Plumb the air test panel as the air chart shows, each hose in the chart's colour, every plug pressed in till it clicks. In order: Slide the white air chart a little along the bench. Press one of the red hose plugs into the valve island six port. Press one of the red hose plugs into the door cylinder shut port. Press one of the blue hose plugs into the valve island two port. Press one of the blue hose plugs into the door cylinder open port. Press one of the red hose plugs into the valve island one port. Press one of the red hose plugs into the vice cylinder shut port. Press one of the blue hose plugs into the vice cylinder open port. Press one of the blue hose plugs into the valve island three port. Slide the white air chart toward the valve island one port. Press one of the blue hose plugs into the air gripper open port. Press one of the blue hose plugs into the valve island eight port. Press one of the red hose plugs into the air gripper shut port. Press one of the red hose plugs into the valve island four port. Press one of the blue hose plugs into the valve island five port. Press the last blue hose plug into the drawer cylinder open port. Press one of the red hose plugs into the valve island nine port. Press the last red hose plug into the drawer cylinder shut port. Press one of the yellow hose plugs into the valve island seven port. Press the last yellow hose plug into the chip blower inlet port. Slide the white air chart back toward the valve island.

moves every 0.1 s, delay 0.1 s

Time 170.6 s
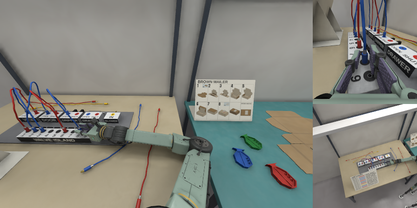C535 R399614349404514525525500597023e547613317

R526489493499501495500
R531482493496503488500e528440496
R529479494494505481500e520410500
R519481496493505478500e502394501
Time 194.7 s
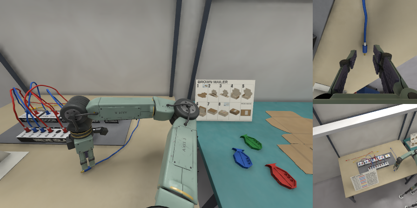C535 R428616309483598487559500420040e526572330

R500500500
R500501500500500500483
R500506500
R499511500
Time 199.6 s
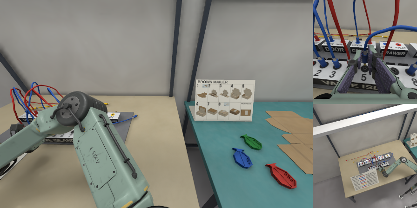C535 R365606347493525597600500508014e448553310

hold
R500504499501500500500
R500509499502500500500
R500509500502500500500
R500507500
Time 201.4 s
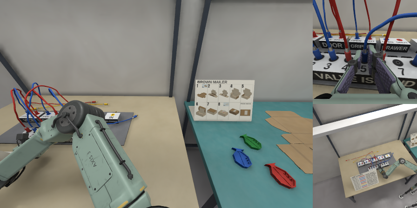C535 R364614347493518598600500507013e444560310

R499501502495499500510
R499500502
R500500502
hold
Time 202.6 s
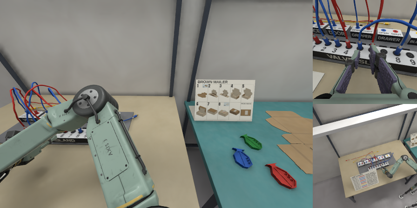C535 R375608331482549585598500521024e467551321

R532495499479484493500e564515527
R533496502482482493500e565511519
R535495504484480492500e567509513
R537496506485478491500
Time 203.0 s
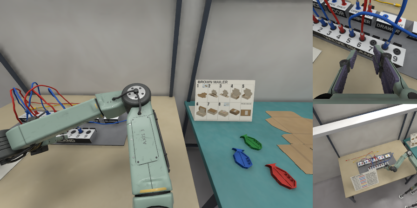C535 R389606330469573561589500545040e494556329

R537497508487477492500
R535497511489477492500
R533498513491478492500
R531499515492479492500
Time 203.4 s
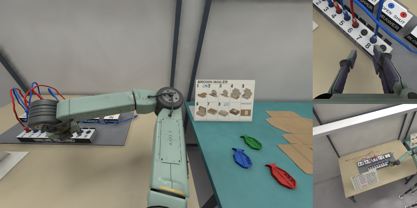C535 R404604334463586536570500572040e517562330

R529500517493479491500e527508496
R529500520494479490500e520505496
R529500522495479490500e512507498
R529501525495478489500e506508500
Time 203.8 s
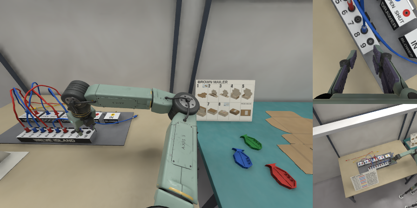C535 R417604342467593516544500590040e526566329

R528502526496477488500e499503501
R529502529498476487500
R529502530499476488500
R529503532500476487500
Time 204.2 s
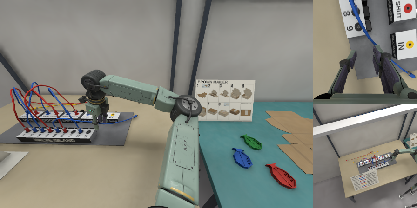C535 R429604353480598502511500599040e526567329

R528503534501475487500
R528502535502474487500
R528502535503475488500e492489499
R528502536505475489500e494489499
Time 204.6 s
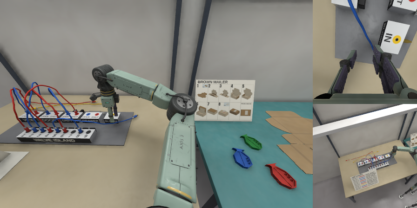C535 R442605368498600499474501597040e522564330

R527503536506475490500
R526505533506476491500
R524508530505478492500
R520512526505481494500
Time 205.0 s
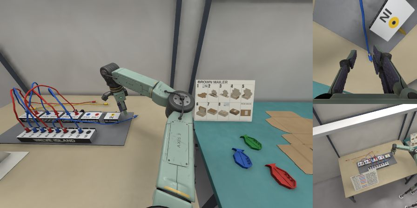C535 R453607382510599507442500581040e521563329

R517516522505484495500
R511518515504490497500
R506518507502495499500
R502512503
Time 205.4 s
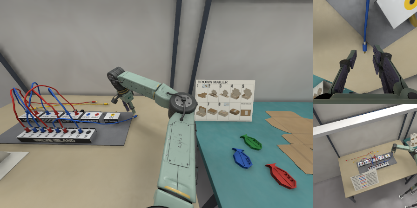C535 R459614390514598515427500568040e524566329

hold
hold
hold
R500500500
R500501500500500500484
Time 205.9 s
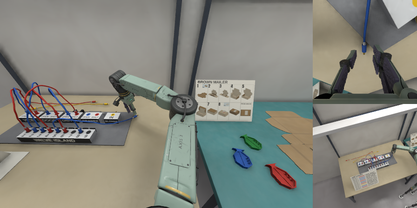C535 R460616391514598515426500568040e524567329

R501505500496500504500
R502511500492501508500
R502516501490502509500
R501520501490501509500
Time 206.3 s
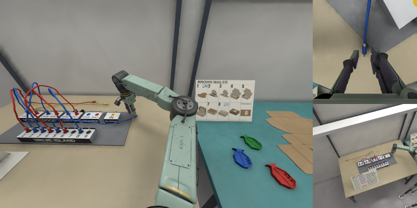C535 R460619391507600507427500568024e526571330

R500518500494501506500
R501513500
R500506500500500500500
R500502500
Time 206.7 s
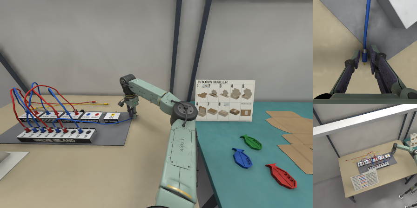C535 R460626391500600500428500569024e526576330

hold
R501500500500500500487
hold
hold
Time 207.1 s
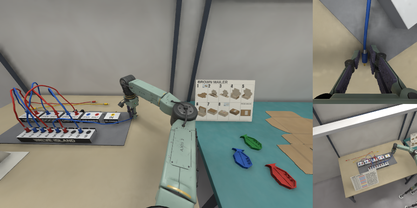C535 R460626391500600500428500569021e527576330

hold
hold
hold
R501500501500500500496
R505500505500500500504
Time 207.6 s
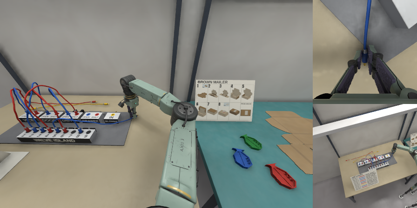C535 R461626391500600500428500569014e527576330

R509500510
R512500512
R512500513
R512500513
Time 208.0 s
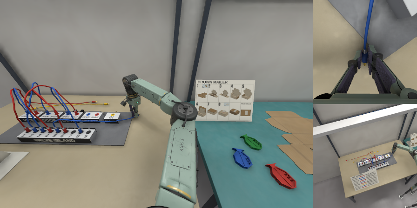C535 R464626395500600499428500569014e526576330

R511500512501500499510
R507500507
hold
R500500500
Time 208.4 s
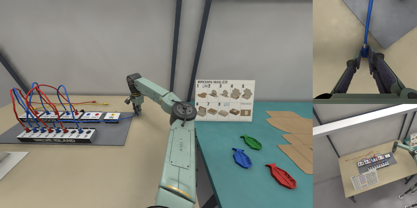C535 R468626399500600500428500569024e526575330

hold
R499500499504500497500
R497500498508500493500
R497501497510500490500
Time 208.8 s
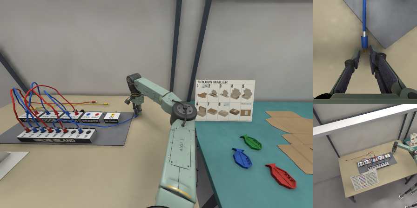C535 R468626399503600504428500569024e527574330

R498503497510500490500
R499504499506500494500
R500503500
hold
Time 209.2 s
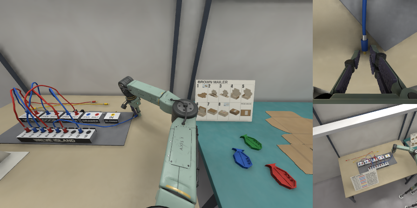C535 R467627398514598515428500569024e527572330

R501502500500500500476
hold
hold
hold
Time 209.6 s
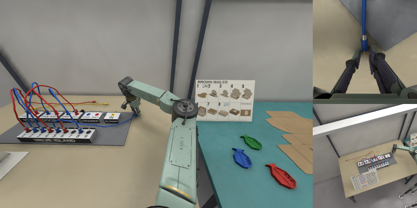C535 R467627398514598516428500569013e527572330

R500501500
hold
hold
hold
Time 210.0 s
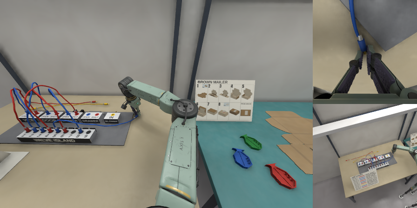C535 R467627398514598515428500569008e527572330

hold
hold
R500501500500500500515
hold
hold
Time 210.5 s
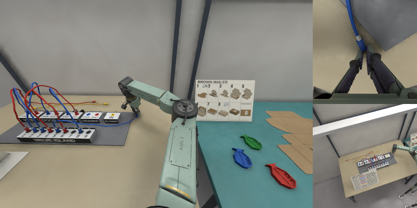C535 R467627398514598515428500569010e527572330

hold
hold
hold
R500497500500500500517
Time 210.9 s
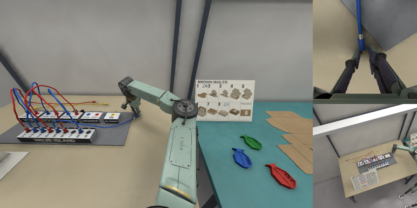C535 R467627398514598515428500569022e527572330

R500490500
R500484501
R499482500
R500482500
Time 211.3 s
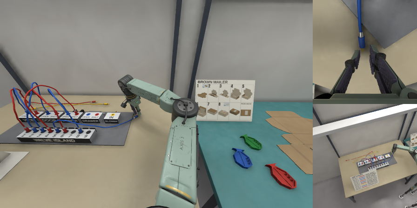C535 R467623398514598515428500569023e526569329

R500482500
R500486500
hold
hold
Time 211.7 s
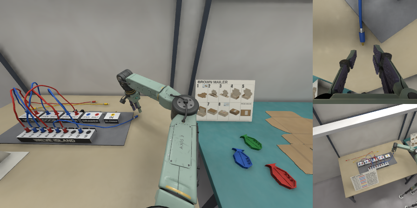C535 R467616398514598515428500569040e526567329

hold
R495504493496498504483
R491509485491496508500
R490514482489495509500
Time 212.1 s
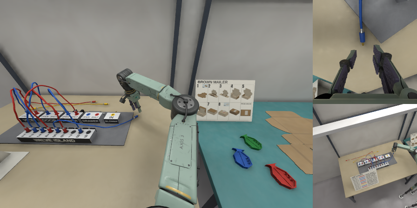C535 R466617396510599511426500568039e527569329

R490517483490496509500
R493515490494497506500
R498512496
R500509499
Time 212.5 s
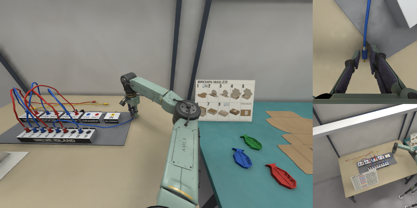C535 R462623390500600500423499564023e529574329

R500508500
hold
hold
R500500500500500500487
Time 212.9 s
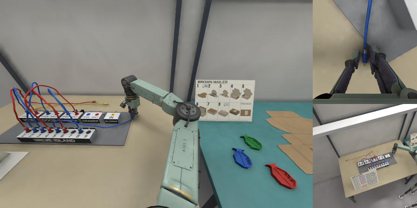C535 R463626390500600500423500564023e529575329

hold
hold
hold
hold
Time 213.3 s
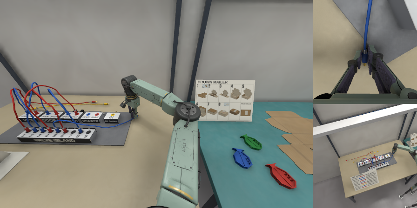C535 R463626390500600500423500564014e529575330

R500500500500500500496
R501500501
R504500505
R507500508
R508500510
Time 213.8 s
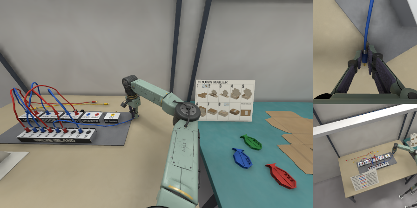C535 R464626392500600500423500564013e529575330

R509500510
R508500510
R508500510500500500510
R505500506
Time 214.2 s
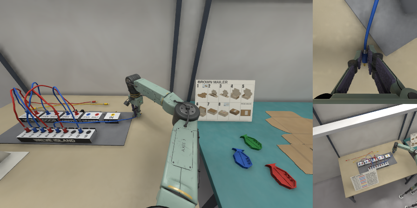C535 R468626396499600500423500564016e528575330

R502500502
hold
R500500500501500499500
R498500499505500496500
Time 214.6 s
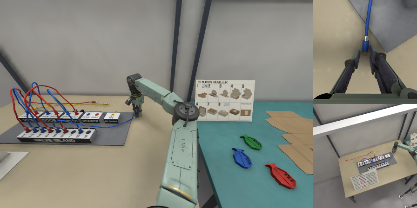C535 R468626397500600500423500564024e528575330

R497500497509500493500
R497501497510500491500
R499503498510500491500
R499504499506500495500
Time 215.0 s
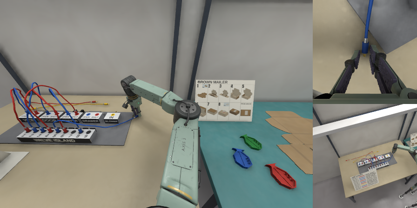C535 R467627396512598514423500564024e529572329

R500504499
hold
hold
R501502500500500500477
hold
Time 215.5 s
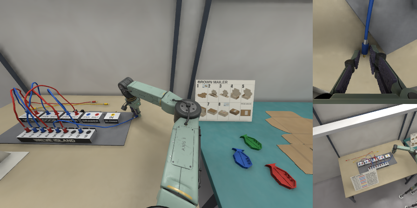C535 R467627396513598516423500564024e529572329

hold
hold
hold
hold
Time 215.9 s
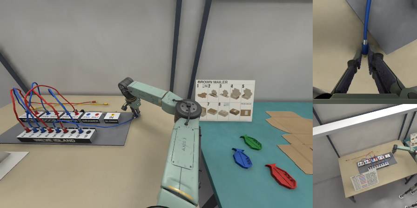C535 R467627396513598517423499564014e529572329

hold
hold
R500501500499500500510
R500501500499500500509
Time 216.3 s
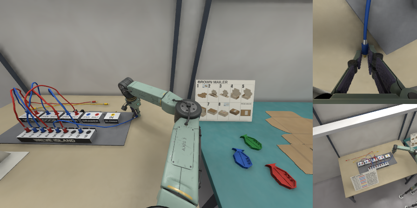C535 R467627396513598517423499564014e529572329

hold
hold
hold
hold
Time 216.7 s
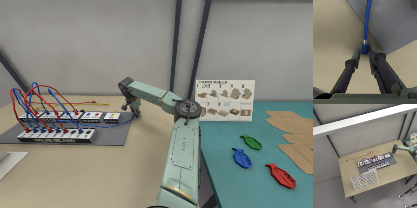C535 R467627396513598516423500564022e529572329

R500497500500500500517
R500491500
R500484500
R500481500
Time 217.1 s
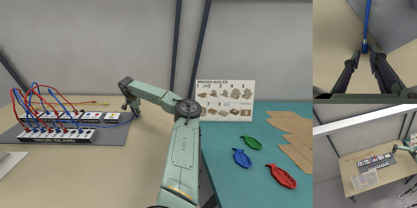C535 R467625396513598516423500564030e529570329

R500482500
R500483500e497495500
R500486500
hold
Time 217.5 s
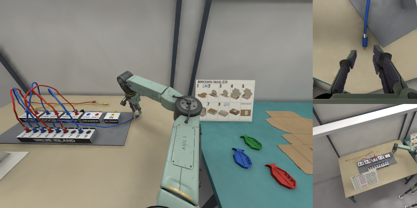C535 R467617396513598516423500564040e528567328

hold
hold
R496504496496501503483
R492509492491501507500
